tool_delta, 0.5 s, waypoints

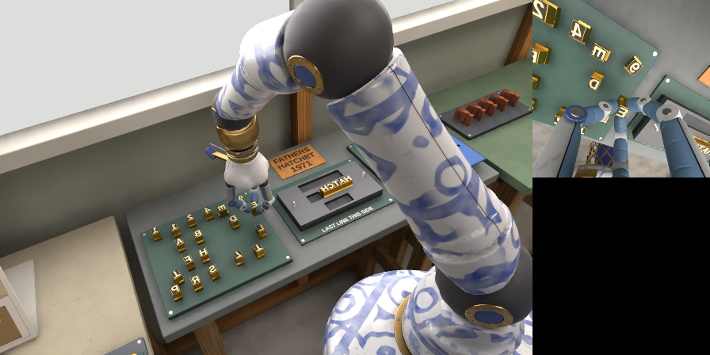R -67 613 551, 5 100 2, 90 -5 43, 14, tips 0 -13 146, 15 8 146, -14 7 147. Base. Camera 665, -4 69 72, 100 6 0

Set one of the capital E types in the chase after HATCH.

R489585489500500500486t500507497i487495494m513496494 B500500500
